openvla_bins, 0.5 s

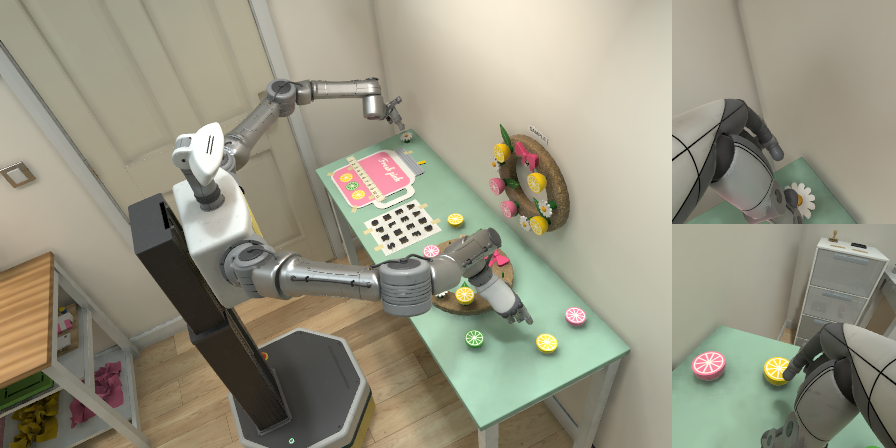R 490 228 1375, 59 45 67, 33 62 -71, 40, tips 12 12 134, 16 90 136, 7 47 80, -11 44 71. L 262 -401 2052, 64 48 59, 15 68 -72, 21, tips 15 -24 122, 17 -77 123, 7 -47 80, -11 -43 71. Base. Camera 1301, -21 -69 -70

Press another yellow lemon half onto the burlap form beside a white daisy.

163 174 97 132 137 133 98 128 128 128 128 128 128 128 128 128 128 128 128 128 128 128 128 128 128 52 128 128 128 128 128 128 128 128 128 128 128 128 128 128 128
